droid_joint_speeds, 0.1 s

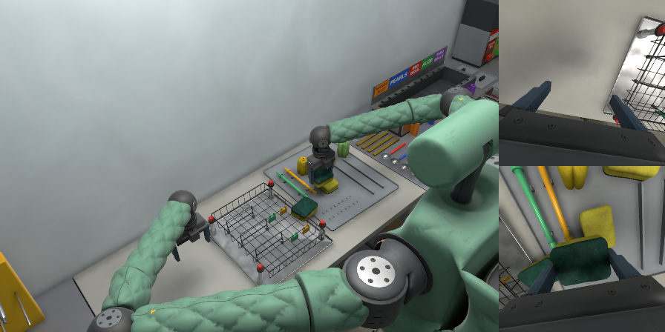R joints 75 52 -95 106 75 -79 63, 727 -271 908, -1 -5 -100, -10 -99 5, 88. L joints 92 65 -105 114 85 -77 50, 683 375 1008, 0 0 -100, 1 -100 0, 110. Torso joints 788. Base. Camera -216 740 2171, 62 -43 -66, -61 -79 -6

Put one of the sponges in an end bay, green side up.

[-0.02, -0.08, 0.04, 0.11, -0.01, -0.04, 0.14, 0.20, 0.00, 0.00, 0.00, 0.00, 0.00, 0.00, 0.00, 0.00, 0.000, 0.000, 0.000, 0.00]
